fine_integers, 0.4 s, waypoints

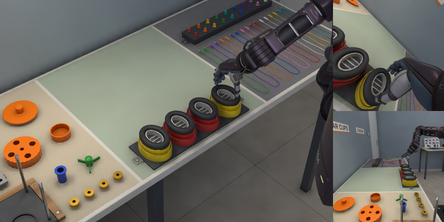R 304 -449 76, 1 -1 -100, 71 -70 2, 65, tips 14 0 105, 18 77 105, 3 78 106, -11 78 102, -23 78 90. Base. Camera 371 750 1061, 7 -74 -67, -100 -9 -1
30447,-44892,7607,28853,12024,42,6525,1350,-20,10471,1750,7707,10532,291,7823,10584,-1061,7774,10202,-2339,7847,9003,0,0,0

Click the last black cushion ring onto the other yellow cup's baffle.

30521,-44867,9246,28848,11928,101,7388,1221,-677,10371,1750,8557,10482,308,8561,10515,-1061,8624,10202,-2339,8497,8753,16,-11,2
